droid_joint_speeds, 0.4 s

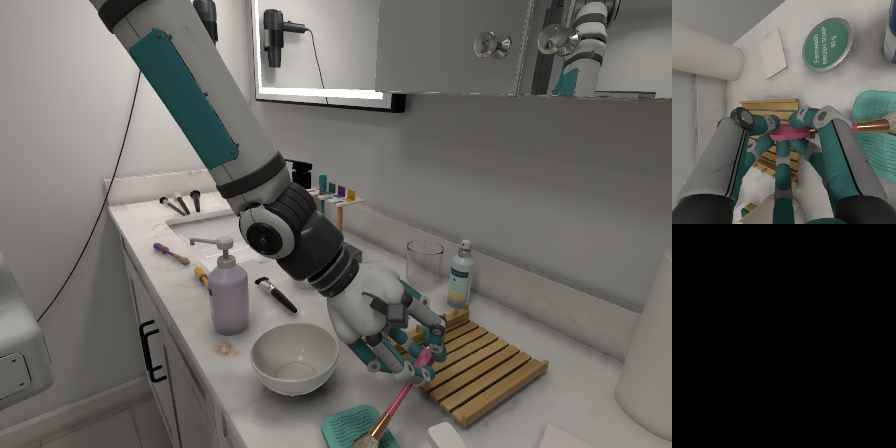R joints 34 20 131 -146 19 5, 497 -349 99, 47 -53 -71, -8 77 -63, 16, tips 0 -21 146, 23 -9 145, 7 14 144, -7 8 146, -19 -6 145. Torso joints 700. Base. Camera 136 -527 415, 69 64 -34, 68 -73 2

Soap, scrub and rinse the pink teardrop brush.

[-0.07, 0.08, -0.12, 0.22, -0.02, -0.17, 1.00, 0.000, 0.000, 0.000, 0.000, 0.000, 0.000, 0.000, 0.000, 0.000, 0.000, 0.000, 0.000, 0.000, 0.000, 0.000, 0.000, 0.000, 0.000, 0.000]
